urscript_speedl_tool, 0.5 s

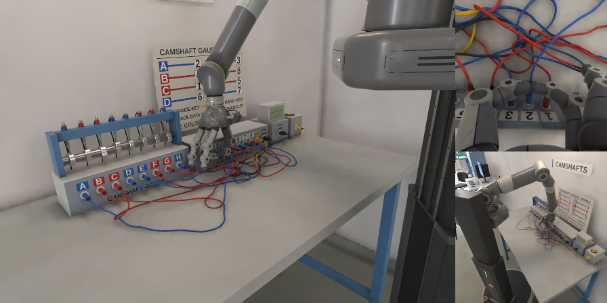R -43 354 967, 2 99 -14, -69 -8 -72, 0, tips 0 -13 158, 30 96 175, 0 8 160, -30 96 175. Base. Camera 1255, -1 33 95, 100 4 0

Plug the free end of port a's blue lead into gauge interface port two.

speedl(in_tool([-0.003, 0.006, -0.002, 0.00, -0.01, -0.01]), a=5)
rq_move(255)
set_thumb([0.000, 0.004, -0.003])
set_index([0.000, -0.002, 0.002])
set_middle([0.000, -0.007, -0.004])
set_ring([0.000, -0.001, 0.002])
set_base([0.000, 0.000, 0.000])
